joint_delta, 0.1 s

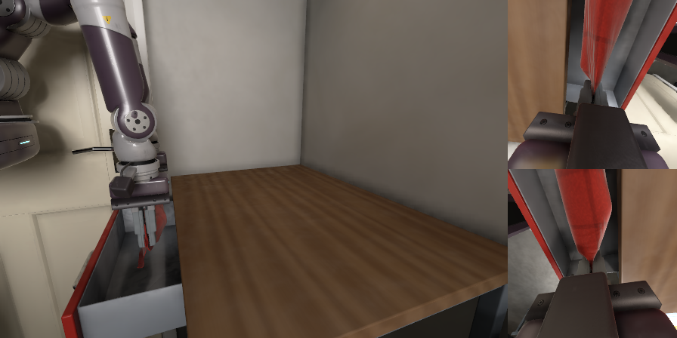R joints -17 44 17 111 -1 10 -75, 386 -91 899, -1 0 -100, 100 5 -1, 7. L joints -7 30 37 104 1 9 -80, 376 149 903, 0 0 -100, -100 -6 0, 8. Torso joints 797. Base. Camera 456 -558 1141, 29 93 -24, 95 -30 -1

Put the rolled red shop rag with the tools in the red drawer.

R498569509480511439489496 L499589493483534436466496 T499 B500500500
